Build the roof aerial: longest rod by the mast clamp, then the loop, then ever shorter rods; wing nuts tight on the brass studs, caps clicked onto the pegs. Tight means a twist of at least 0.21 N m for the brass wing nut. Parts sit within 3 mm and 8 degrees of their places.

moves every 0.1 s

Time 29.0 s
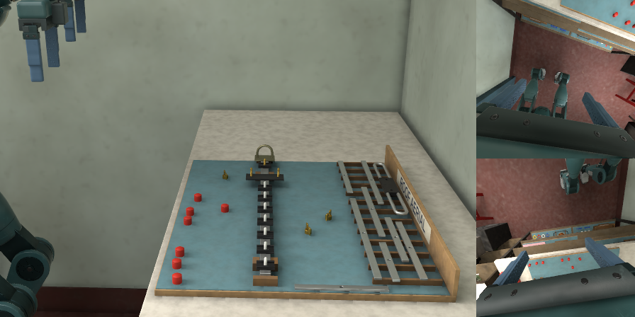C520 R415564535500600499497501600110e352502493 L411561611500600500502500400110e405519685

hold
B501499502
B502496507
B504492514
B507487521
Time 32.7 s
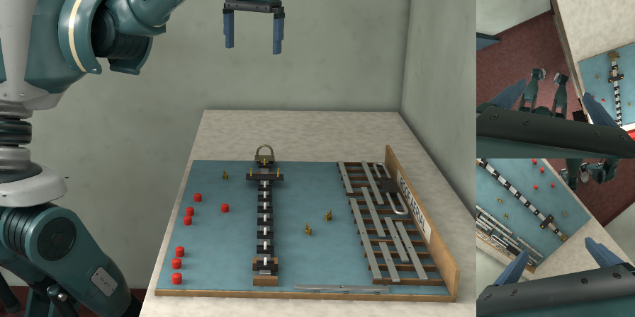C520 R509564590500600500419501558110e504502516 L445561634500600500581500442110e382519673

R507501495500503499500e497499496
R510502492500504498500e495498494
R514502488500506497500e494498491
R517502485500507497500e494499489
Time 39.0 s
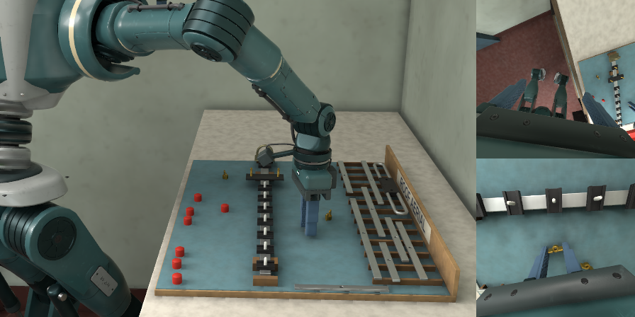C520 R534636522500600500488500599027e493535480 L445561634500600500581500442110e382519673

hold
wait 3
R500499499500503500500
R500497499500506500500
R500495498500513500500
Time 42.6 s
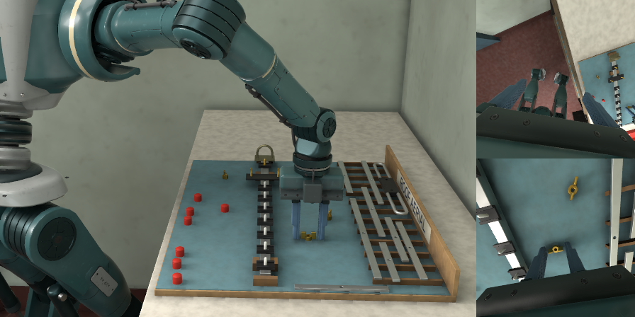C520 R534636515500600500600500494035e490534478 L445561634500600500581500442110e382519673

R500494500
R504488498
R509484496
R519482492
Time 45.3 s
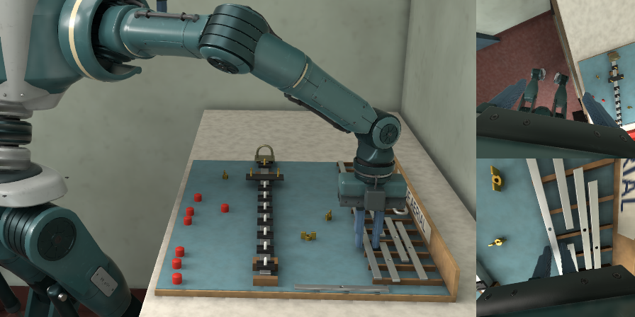C520 R558635505500600500600500493018e499540484 L445561634500600500581500442110e382520673

hold
hold
R500500500500500500482
hold
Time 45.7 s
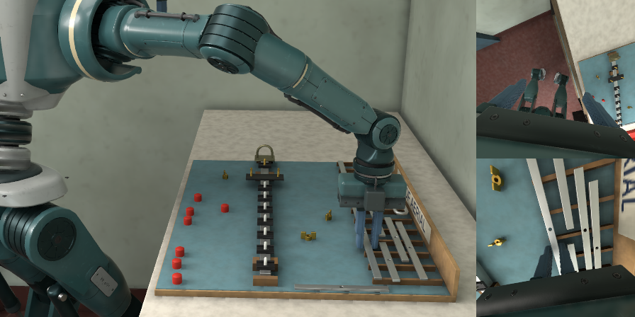C520 R558635505500600500600500493012e499540485 L445561634500600500581500442110e382520673

hold
hold
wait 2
R500497500
R500493502
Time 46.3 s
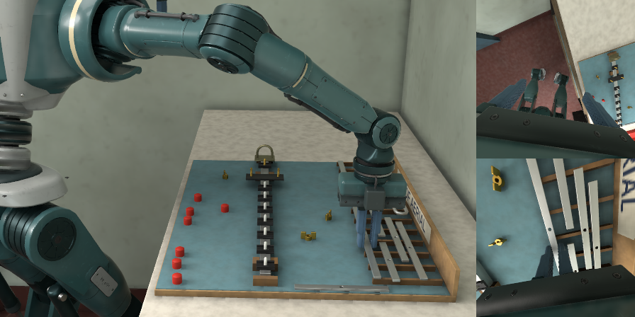C520 R558635505500600500600500493011e499540484 L445561634500600500581500442110e382520673

R498487507500497500500
R495483514500493500500
R492479525500487500500
R489478534500482501500
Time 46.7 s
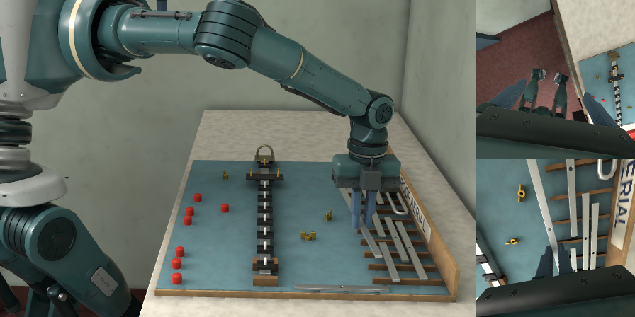C520 R556627512500600500600500507011e497538483 L445561634500600500581500442110e382520673

R486482543500478501500
R484488548500476500500
R484494551500475500500
R484498552500474500500
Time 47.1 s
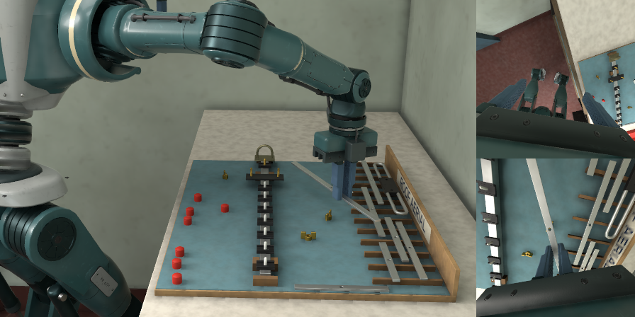C520 R551623529500600500593500536011e499539485 L445561634500600500581500442110e382520673

R483500553500473501500
R482500553501474501500
R483500553501474500500
R483500552501474500500
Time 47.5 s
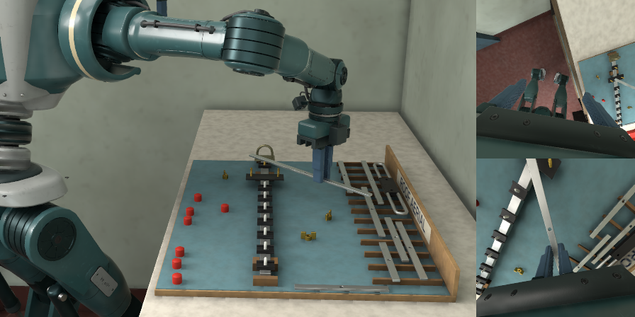C520 R543623554500600500570500572011e506544492 L445561634500600500581500442110e382520673

R483500552500473500500
R483500552500473500500
R483499553501474500500
R483500552501475500500e518515537
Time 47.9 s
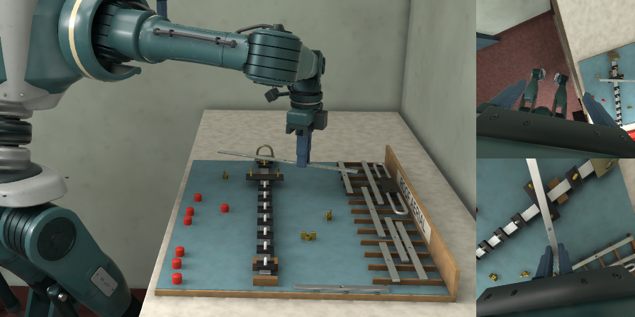C520 R536623576500600500538500592011e514551505 L445561634500600500581500442110e382520673

R484501550500477500500e516512538
R485502547500479500500
R487503539500484500500
R490504530501488500500
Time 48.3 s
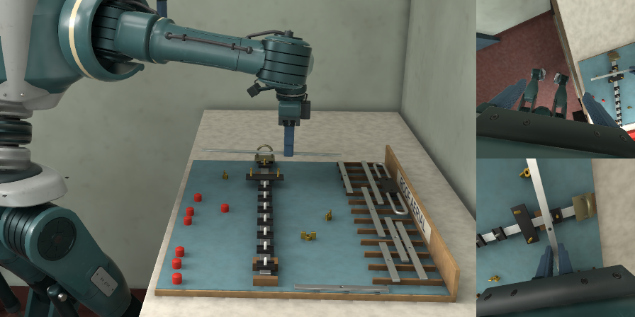C520 R530624594500600499511501599011e520556520 L445561634500600500581500442110e382519673

R494503518501493500500
R497502510
R499501504500499500500
hold
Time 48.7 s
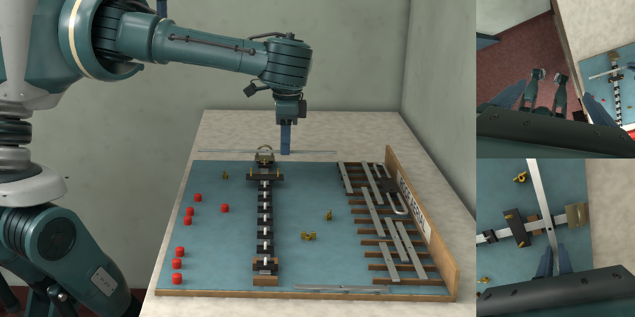C520 R529625598500600500506500600011e521558525 L445561634500600500581500442110e382519673

hold
hold
R500500500
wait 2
R499501500
R499502500
R498504499
R498506499
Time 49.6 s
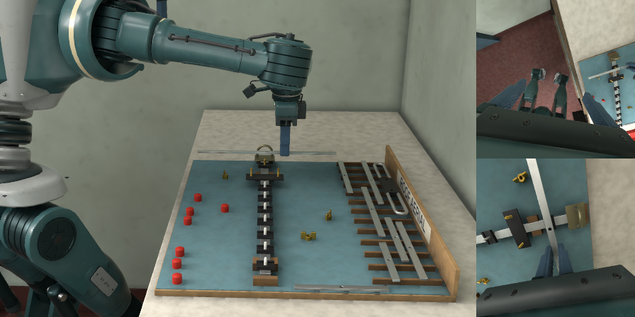C520 R529626598500600500506500600011e521558525 L445561634500600500581500442110e382519673

R497508499
R497508500
R498509500
R499509500
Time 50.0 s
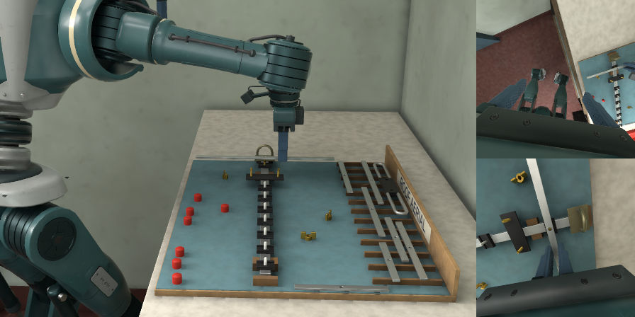C520 R528629598500600500507500600011e521559525 L445561634500600500581500442110e382519673

R500509500
R500508500
R500506500
R500504500
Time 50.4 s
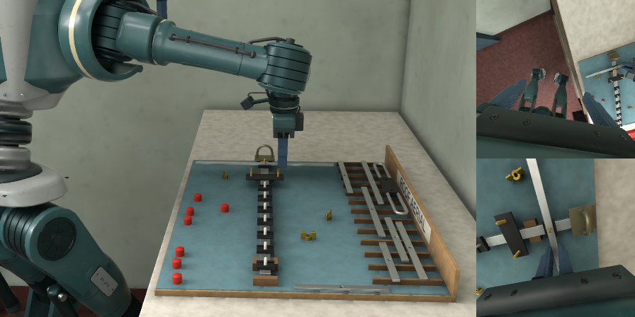C520 R528633598500600500507500600011e521560526 L445561634500600500581500442110e382519673

hold
hold
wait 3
R500501500500500500510
R500501500500500500509
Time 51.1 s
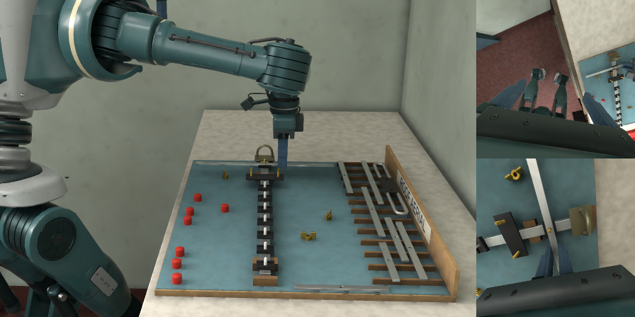C520 R528633598500600500506500600011e521560526 L445561634500600500581500442110e382520673

hold
hold
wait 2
R501497499
R502493497500502500500
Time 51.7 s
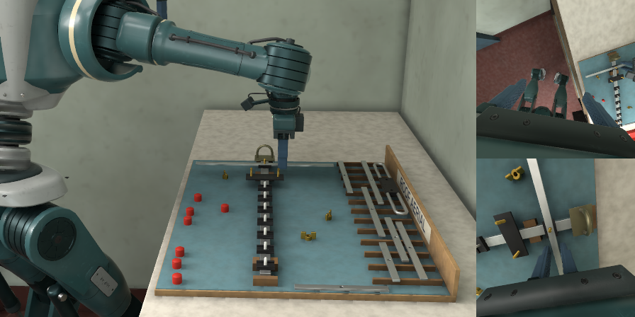C520 R528632597500600500507500600020e521560526 L445561634500600500581500442110e382519673

R508489492500508500500
R516487485500514500500
R527488475500523500500
R534490466500530500492
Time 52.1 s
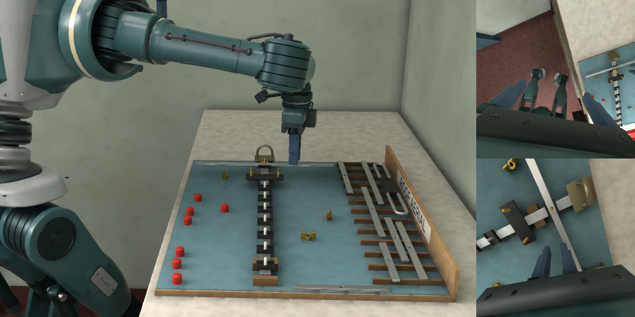C520 R534628591500600500526500597020e520557520 L445561634500600500581500442110e382519673

R539494461499535500500
R541497459500536500500
R542499459500537500500
R543500458500538500500
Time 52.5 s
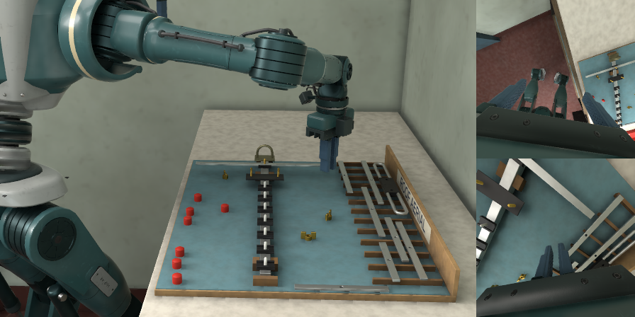C520 R553626572499600500575500566012e517554511 L445561634500600500581500442110e382520673

R543500458499538500500
R542501458499537500500
R541501460500535499500
R539502462500532499500
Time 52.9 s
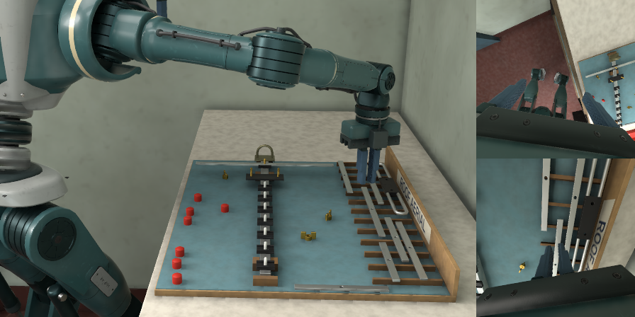C520 R570626555499600500598501520012e516553508 L445561634500600500581500442110e382520673

R533503467500526499500
R526504474499519500500
R517504483499512500500
R510503491500506499500
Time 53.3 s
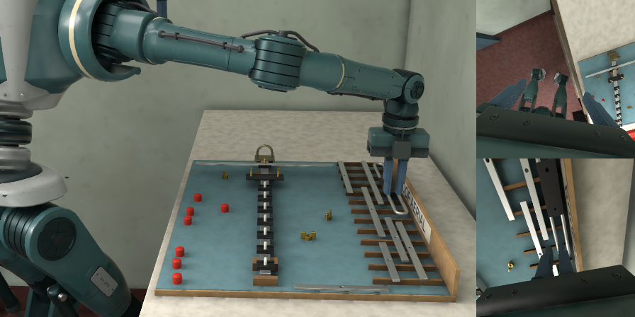C520 R580628545499600500600501494012e517554510 L445561634500600500581500442110e382519673

R504502497500502499500
hold
hold
R500500500
hold
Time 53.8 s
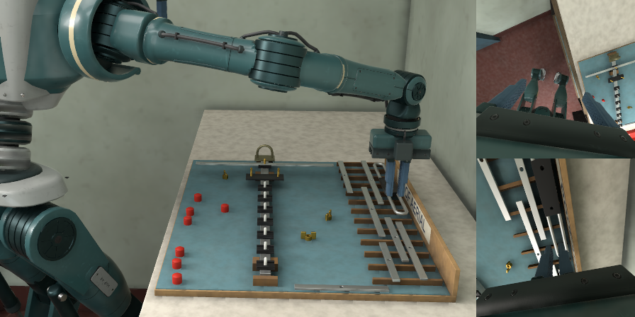C520 R580628545500600500600500494012e517555510 L445561634500600500581500442110e382519673

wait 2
R500502500
R499504501
R499508501
R499511501
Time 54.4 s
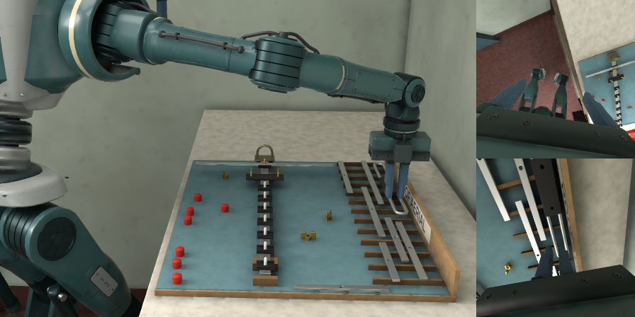C520 R580630545500600500600500494012e517555511 L445561634500600500581500442110e382519673

R499512501
R499511501
R500508500
R500505500
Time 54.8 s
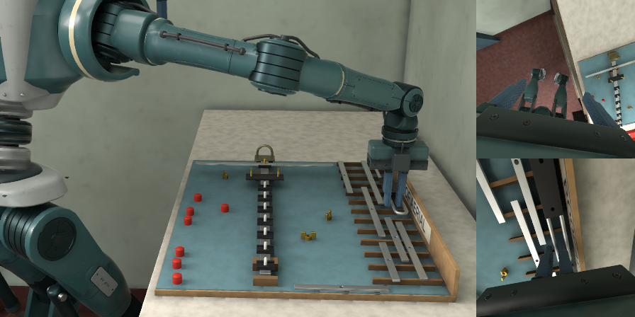C520 R580634545500600500600500494012e517557512 L445561634500600500581500442110e382519673

R500502500
hold
R500500500500500500488
hold
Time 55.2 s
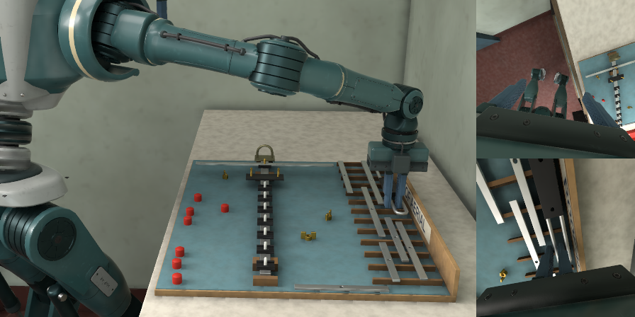C520 R580635545500600500600500494011e517557512 L445561634500600500581500442110e382519673

hold
hold
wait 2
R500497500
R498492501500501500500
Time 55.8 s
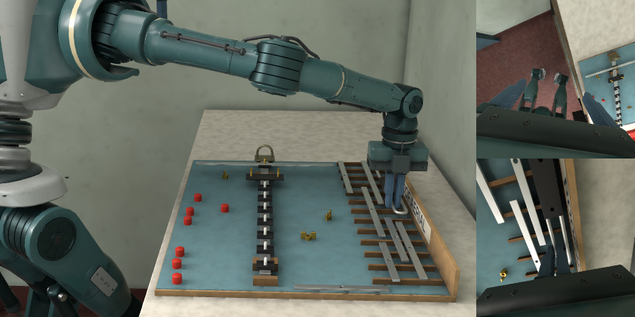C520 R580634545500600500600500494006e517557512 L445561634500600500581500442110e382519673

R491485504500505500500
R482480508500510500500
R470478514501516500500
R460479518501521500500
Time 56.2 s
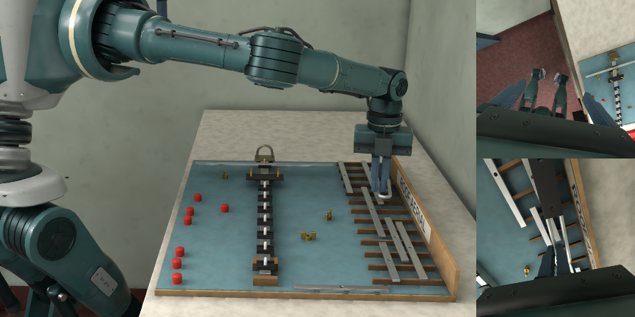C520 R571626550500600500597500476006e515552506 L445561634500600500581500442110e382519673

R452485521500525500500
R448491523500527501500
R446497524501528501500
R446499524501529501500
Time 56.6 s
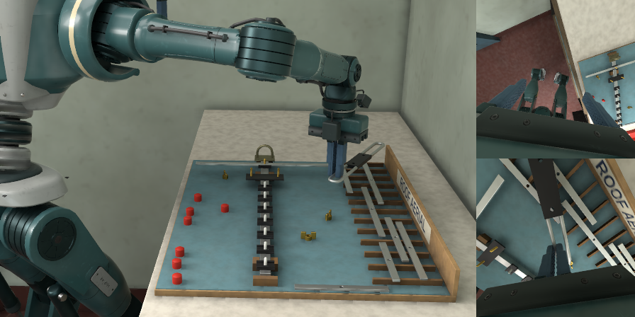C520 R552623558500600500584500446006e511548499 L445561634500600500581500442110e382520673

R445500524501529501500
R446499524500529501500
R445500524500529500500
R445500524500529500500
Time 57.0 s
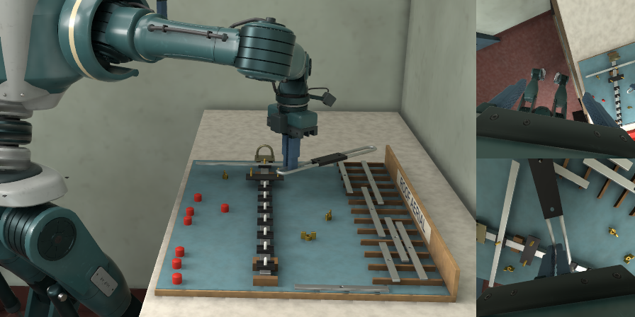C520 R530623568500600500555500416006e511548499 L445561634500600500581500442110e382519673

R446500524501529500500
R447500524501529501500
R448501523500527501500e513511524
R450501522500525500500e513511527
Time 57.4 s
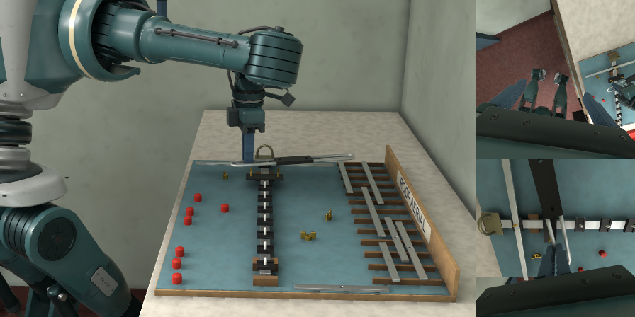C520 R505623579500600500513500401006e515552505 L445561634500600500581500442110e382520673

R458501519500520500500e511513526
R465504514500515501500e508514524
R478504509500509501500
R488503506500504500500
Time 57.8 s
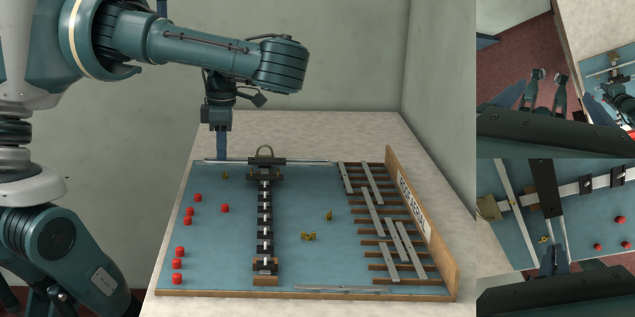C520 R492624585500600500495500400006e518557515 L445561634500600500581500442110e382519673

R495502502500502500500
hold
hold
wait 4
R501501500
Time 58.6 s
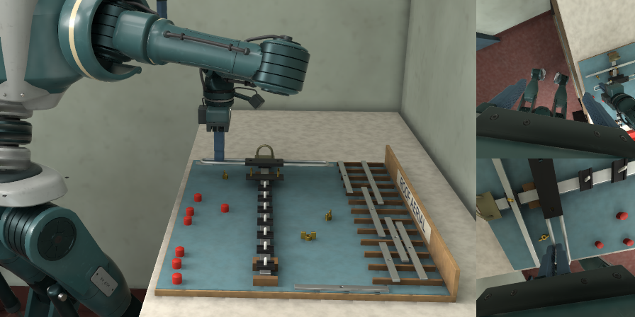C520 R492625585500600500493500400006e519558516 L445561634500600500581500442110e382519673

R501503500
R501505499500499499500
R501507499
R501509499
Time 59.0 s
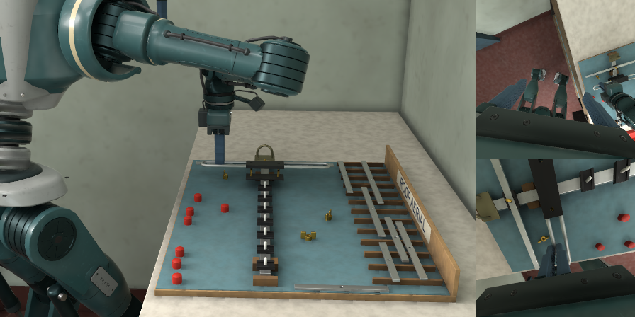C520 R492627585500600500494500400006e519558516 L445561634500600500581500442110e382519673

R500510500
R500510500
R500509500
R500507500
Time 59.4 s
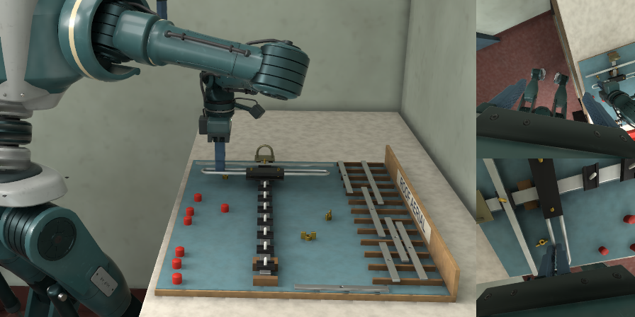C520 R492630585500600500494500400006e519559517 L445561634500600500581500442110e382519673

R500505500
hold
hold
hold
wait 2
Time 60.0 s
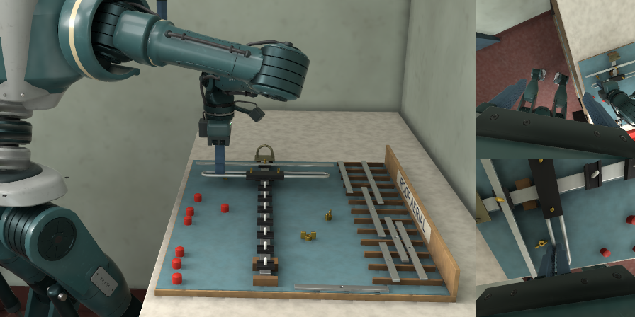C520 R492632585500600500494500400006e519560517 L445561634500600500581500442110e382519673

R500500500500500501510
R500500500500500500507
hold
R499500500500500500500
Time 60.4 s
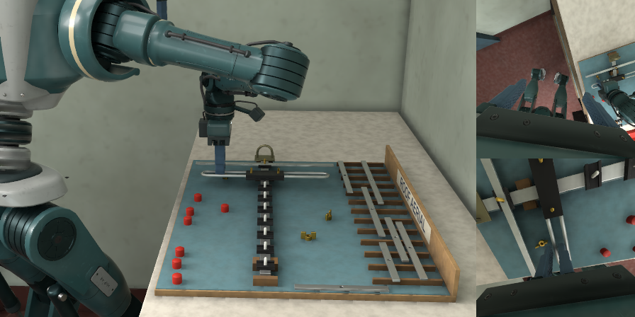C520 R492632585500600500494500400013e518560517 L445561634500600500581500442110e382519673

hold
R500500500
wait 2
R500497500
R501494500500501500500
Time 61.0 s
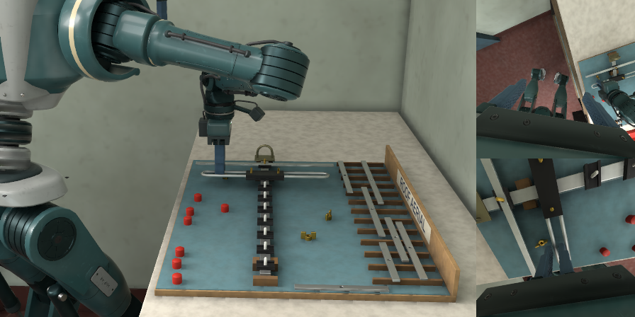C520 R492632585500600500494500400013e518560517 L445561634500600500581500442110e382519673

R506489501500503500500
R512487501500507500500
R524486502500513500500
R536488503500519500507
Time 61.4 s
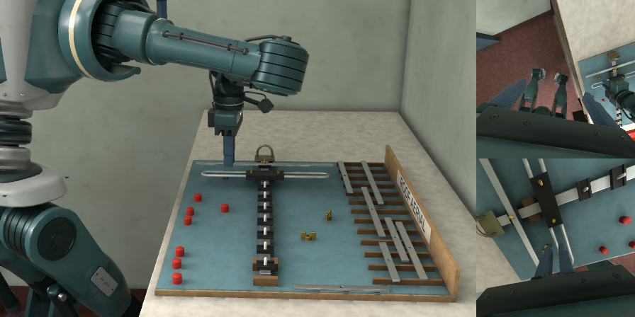C520 R497627585500600501484501401013e518557515 L445561634500600500581500442110e382519673

R546492505500525500500
R552496505500529500500
R555499506500530500500
R556500505499531500500
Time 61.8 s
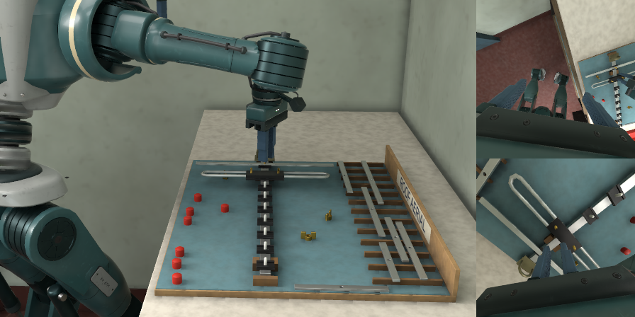C520 R521624587500600501443500418020e518556513 L445561634500600500581500442110e382519673

R556500506499531499500
R556500506500530499500
R556500505500530499500
R556501505500531499500e505502519
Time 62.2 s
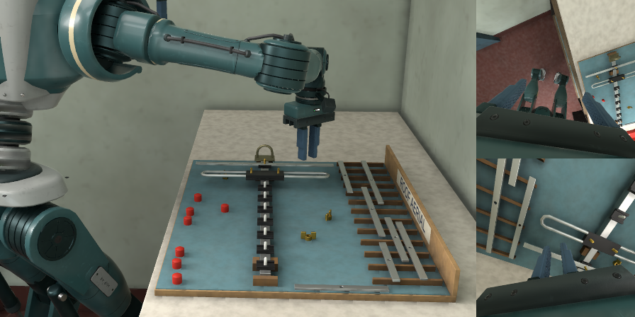C520 R541624589500600500416500446020e519557519 L445561634500600500581500442110e382519673

R555501506500531499500
R555501506500529499500
R552502505500527499500
R549504505500523499500
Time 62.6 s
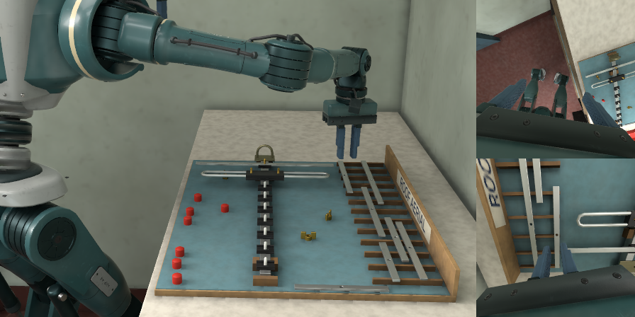C520 R566625591500600500401500490020e522559530 L445561634500600500581500442110e382519673

R540506504500518499500
R530507503500512499500
R518505502499507499500
R509504502499503499500
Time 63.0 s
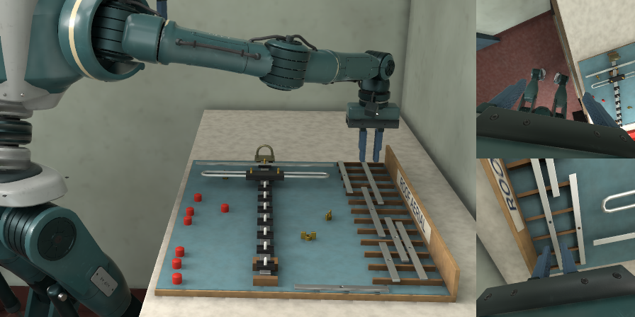C520 R577628592499600500400499506020e522562542 L445561634500600500581500442110e382519673

R503502501
R501501500500500499500
hold
hold
hold
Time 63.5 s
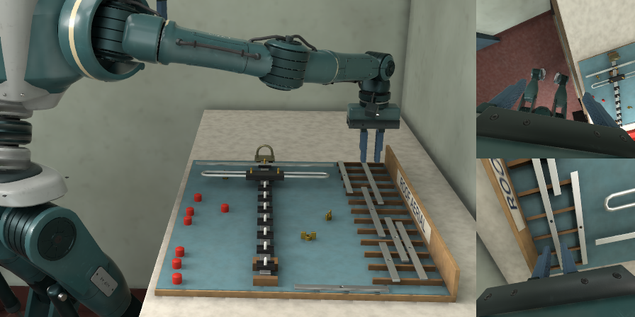C520 R577628592500600500400500506020e522562543 L445561634500600500581500442110e382519673

R500502500
R500505500
R499510500
R498513500
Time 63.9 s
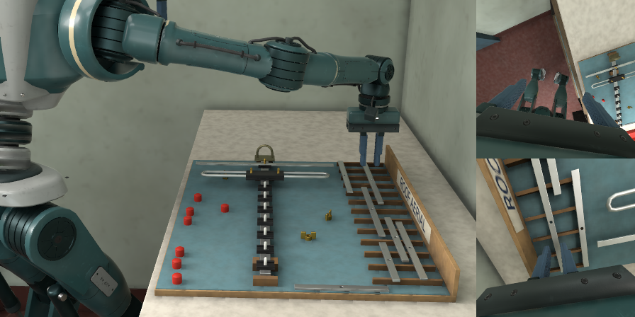C520 R577631592500600500400500506020e522563544 L445561634500600500581500442110e382519673

R498514500
R499513501
R500510500
R500506500
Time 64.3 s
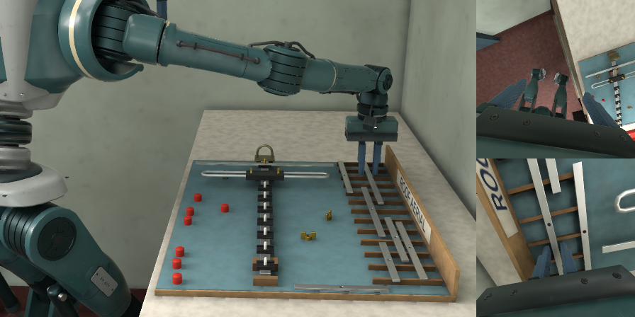C520 R577636592500600500400500506020e521565545 L445561634500600500581500442110e382519673

hold
hold
R500500500500500500480
hold
hold
